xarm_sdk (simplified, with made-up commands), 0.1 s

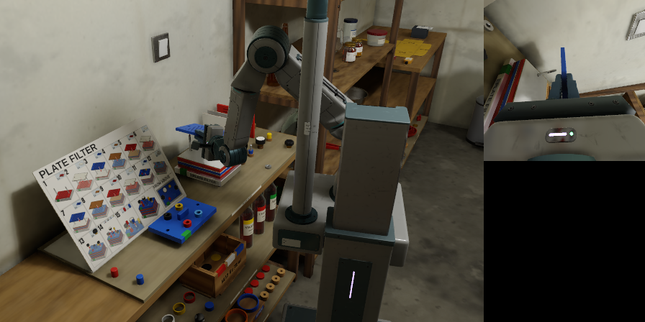R 208 535 188, 69 72 -11, 23 -7 97, 9. Base. Camera -1087 77 833, 85 20 -48, 23 -97 0
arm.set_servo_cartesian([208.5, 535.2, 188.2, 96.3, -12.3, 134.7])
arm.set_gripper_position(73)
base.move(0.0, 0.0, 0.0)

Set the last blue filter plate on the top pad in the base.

arm.set_servo_cartesian([205.8, 536.0, 180.5, 95.5, -10.0, 133.3])
arm.set_gripper_position(1)
